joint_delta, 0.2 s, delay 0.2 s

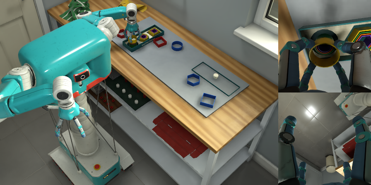R joints 108 66 -70 96 -64 106 148, 431 -241 387, 0 0 -100, 0 100 0, 126, tips 0 -73 123, 72 0 123, 0 72 123, -72 0 123. L joints -67 12 70 131 -109 102 77, -109 548 81, 0 0 -100, -57 82 0, 54, tips 0 33 123, 34 0 123, 0 -34 123, -33 0 123. Torso joints 415. Base. Camera 1206 -560 1459, -50 44 -75, 67 74 -2

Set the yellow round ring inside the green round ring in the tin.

Rt500500500 L502502497498497499502485t500493498i489500497m500511497r511500497
